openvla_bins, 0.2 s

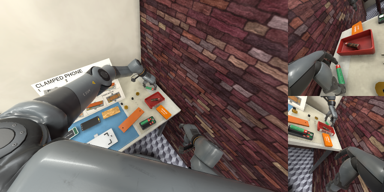R 226 223 609, 0 56 83, 6 -83 56, 53, tips 16 -1 124, 28 93 125, 6 44 75, -13 40 67. L 49 -72 848, 4 49 87, -98 -17 13, 47, tips 17 -3 124, 27 -89 125, 6 -44 75, -13 -40 67. Base. Head 12 56. Camera 1506, 0 -56 -83

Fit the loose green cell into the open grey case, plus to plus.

128 128 128 128 128 128 139 128 128 128 128 128 128 128 128 128 128 128 128 128 128 128 128 128 128 112 128 125 128 128 131 128 128 128 128 128 128 128 128 128 128 128 128
